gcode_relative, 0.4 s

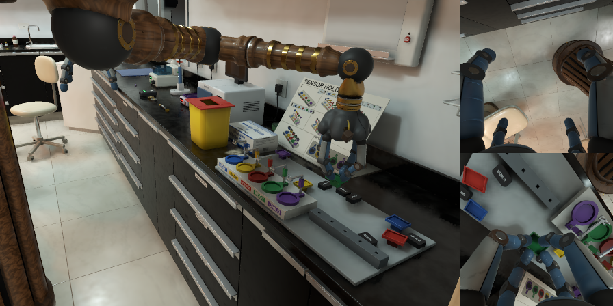R 522 -609 120, 2 -1 -100, 56 83 1, 30, tips 0 -25 177, 20 -1 178, -1 25 178, -20 -1 178. L 508 266 263, 0 0 -100, 0 -100 0, 195, tips 0 110 179, 110 0 179, 0 -110 179, -110 0 179. Base. Camera -336 -696 506, 83 40 -39, 45 -89 4

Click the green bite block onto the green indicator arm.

T1 G91 G1 X-13.6 Y86.9 Z39.9 A-0.8 B-0.4 C0.4 S15.6
T2 G91 G1 X0.0 Y0.3 Z-0.1
